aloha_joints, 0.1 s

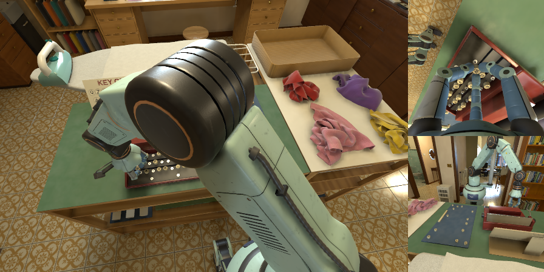R joints -49 37 96 -14 41 53, 348 404 894, 7 0 -100, 99 11 7, 13, tips 0 -13 147, 13 7 147, -14 8 147. Torso joints 277. Base. Head -8 56. Camera 43 200 1515, 55 -8 -83, -14 -99 0
[-0.858, 0.644, 1.671, -0.241, 0.708, 0.918, 0.09, 0.000, -0.013, 0.147, 0.013, 0.007, 0.147, -0.014, 0.008, 0.147, 0.277, 0.000, 0.000, 0.000, -0.138, 0.980]

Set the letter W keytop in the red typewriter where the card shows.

[-0.857, 0.655, 1.672, -0.243, 0.695, 0.894, 0.00, 0.000, -0.011, 0.146, 0.011, 0.007, 0.146, -0.011, 0.006, 0.145, 0.277, 0.000, 0.000, 0.000, -0.138, 0.978]
